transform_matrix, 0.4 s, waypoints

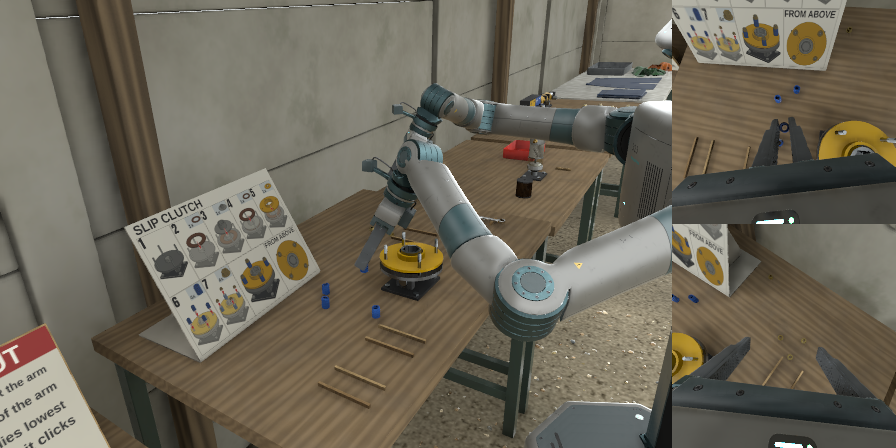R 674 -256 171, 48 -1 -88, -1 -100 0, 122. L 726 119 125, 45 -10 -89, -21 -98 0, 18. Base. Camera 646 1095 628, 13 -91 -39, -99 -11 -5
right matrix: 0.876 -0.014 0.482 0.674 -0.013 -1.000 -0.006 -0.256 0.482 -0.001 -0.876 0.171; gripper: 0.122
left matrix: 0.868 -0.211 0.450 0.726 -0.187 -0.977 -0.099 0.119 0.460 0.002 -0.888 0.125; gripper: 0.018
base: 0.000 0.000 0.000

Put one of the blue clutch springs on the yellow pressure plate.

right matrix: 0.876 -0.014 0.482 0.674 -0.012 -1.000 -0.006 -0.256 0.482 -0.001 -0.876 0.171
left matrix: 0.857 -0.276 0.434 0.660 -0.242 -0.961 -0.134 0.039 0.454 0.010 -0.891 0.168; gripper: 0.000
